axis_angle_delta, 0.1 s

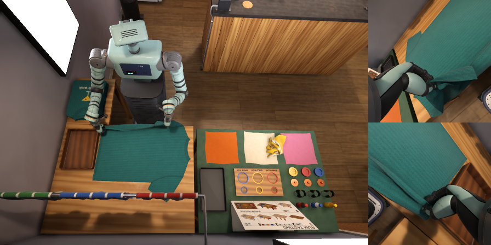R 370 -276 61, -46 1 -89, 89 -1 -46, 0, tips 18 38 102, 20 50 105, 3 47 105. L 351 205 132, -26 1 -97, -97 1 26, 0, tips 15 -39 102, 19 -47 105, 6 -44 105. Base. Camera 883 271 1495, -37 4 -93, -1 100 4

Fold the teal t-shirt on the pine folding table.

right position: -1.6 0.0 0.0; rotation: 0.19 0.98 0.01 0.2; thumb: -0.1 2.2 -1.2; index: -0.4 -2.0 -0.9; middle: 0.1 -0.9 -0.5
left position: 0.0 0.0 0.0; thumb: 0.1 -2.4 -1.4; index: -0.3 1.9 -1.0; middle: -0.2 1.0 -0.6
base: 1.5 -0.1 -0.1
